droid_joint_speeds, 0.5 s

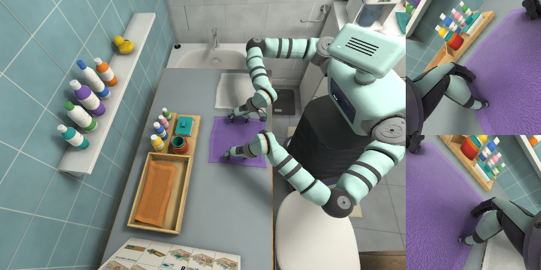R joints 107 50 -74 111 99 -121 145, 586 -82 814, 1 0 -100, 93 -36 1, 55, tips 12 5 104, 18 73 106, 3 73 105. L joints 93 54 -56 99 85 -86 69, 653 97 816, 0 0 -100, -93 36 0, 55, tips 13 -5 105, 18 -73 105, 4 -73 105. Torso joints 77. Base. Camera 780 454 1693, -1 -50 -86, -97 21 -11

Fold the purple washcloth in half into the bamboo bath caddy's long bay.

[0.00, 0.00, 0.00, -0.01, 0.00, 0.01, -0.01, 0.32, 0.000, 0.000, 0.000, 0.000, 0.000, -0.002, 0.002, -0.002, 0.000, -0.01, -0.01, 0.00, -0.01, -0.02, 0.01, -0.01, 0.31, 0.000, 0.000, 0.000, 0.000, 0.000, 0.000, 0.000, 0.000, 0.000, -0.001, 0.000, 0.000, 0.000]
